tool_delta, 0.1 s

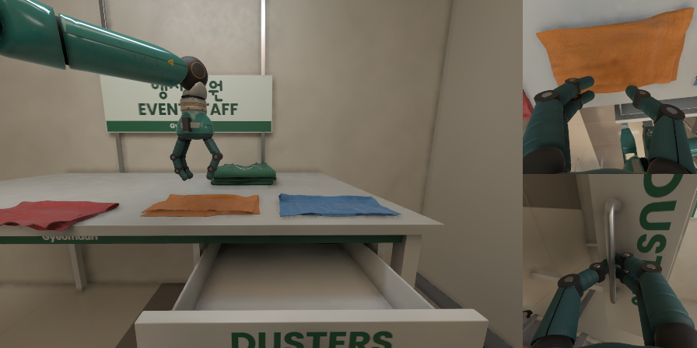R 68 304 166, 1 31 95, 0 -95 31, 0, tips 0 -3 143, 12 4 145, -12 3 145. L -161 65 439, 1 100 1, 99 0 -17, 45, tips 0 32 145, 12 -30 146, -12 -30 147. Base. Head 0 9. Camera 959, 0 15 99, 100 0 0

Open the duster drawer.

R501497488500500500500t500521487i500486493m500484491 L499500500500500500501t500500500i500500500m500500500 E499500
